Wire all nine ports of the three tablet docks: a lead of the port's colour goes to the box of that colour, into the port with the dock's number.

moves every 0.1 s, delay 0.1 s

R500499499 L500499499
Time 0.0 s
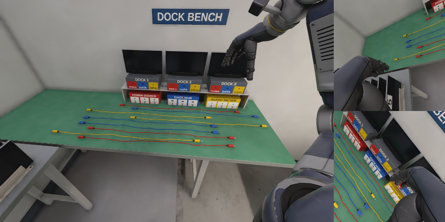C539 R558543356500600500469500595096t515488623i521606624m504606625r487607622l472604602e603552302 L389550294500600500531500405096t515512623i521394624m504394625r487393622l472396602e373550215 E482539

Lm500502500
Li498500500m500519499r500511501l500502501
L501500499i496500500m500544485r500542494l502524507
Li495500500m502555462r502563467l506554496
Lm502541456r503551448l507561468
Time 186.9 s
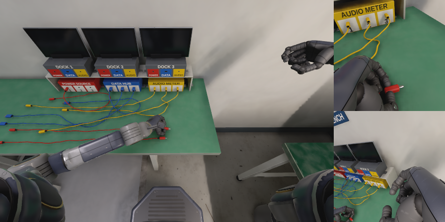C554 R596566341419556484481500598011t517529607i518566608m506543574r490540566l478539560e627561252 L498651330550586499499500400001t518465606i519442607m506456572r490460563l479461557e401608269 E500554

Lm500500497l501499498
Lm500500497r500500497l500499498
Li500512493m500500497r500500497l500500498
hold
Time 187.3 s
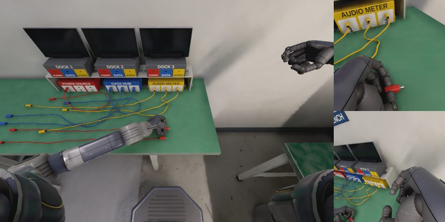C554 R596566341419556484481500598011t517529607i518566608m506543574r490540566l478539560e627561252 L498651330550586499499500400000t518465606i521442608m507456569r490460561l479460555e401608269 E500554

Lm500500497r500499498l500499498
hold
L499497500
L499488500t502488494m500499498r500499499l500499499
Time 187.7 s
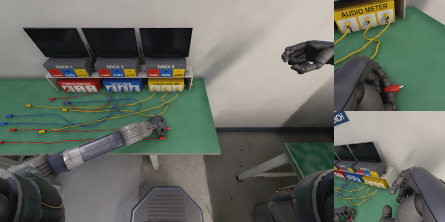C554 R596566341419556484481500598011t517529607i518566608m506543574r490540566l478539560e627561252 L498651330550586499499500400001t517465606i518442608m507456565r490459558l479459552e401608269 E500554

L497479504500498500500
L492474515501494500500e500492512
L487473527500490500500r499499499l500500499
L483477536500487500500
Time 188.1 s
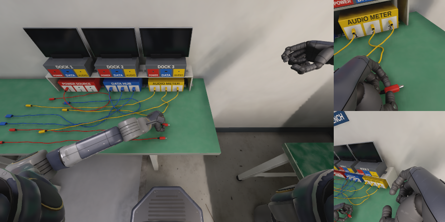C554 R596566341419556484481500598011t517529607i518566608m506543574r490540566l478539560e627561252 L497644333550587501503500400001t517465606i518442608m507455563r490458557l478458551e400606272 E500554

L479482541500485500500e506494516
L473485541500484500500e503493513
L467486537501483500500e501495508
L459490528501483500500e496497499
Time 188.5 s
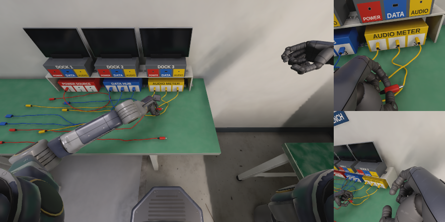C554 R596566341419556484481500598011t517529607i518566608m506543574r490540566l478539560e627561252 L490636349549587510521499402001t517465606i518442608m507455563r490458556l478458551e402603279 E500554

L453494520501483500500e492499491
L449498512500484500500e489501484
L448501506500486500500e488502479
L448502503500487500500e489502478
